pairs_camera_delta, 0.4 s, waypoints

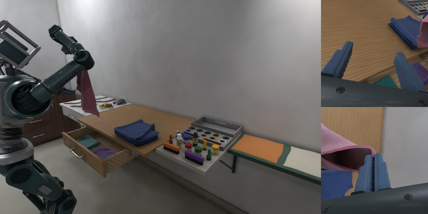R -567 -359 1171, 22 40 89, 17 -91 37, 3. L -752 -119 1418, 91 27 30, 22 28 -93, 66. Base. Camera 1403, -1 -96 -29

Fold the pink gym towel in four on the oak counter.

R: position x=+0 y=+0 z=+1 rotation rx=+0.0 ry=+0.0 rz=-0.1 grip=+1 | L: position x=+0 y=+0 z=+1 | base forward=+12 left=+70 turn_left=-0.1
